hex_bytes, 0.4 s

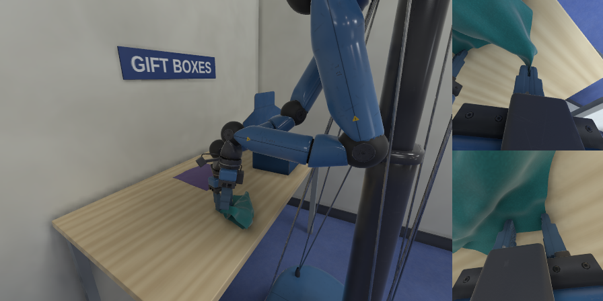R -26 455 714, 3 100 -5, -83 0 -55, 41. L -19 364 571, -16 98 -13, -7 -14 -99, 2. Base. Camera 471, -1 31 95, 100 4 0

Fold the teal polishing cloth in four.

7F97F982E8008008008FB800800800800800800FFF800800800
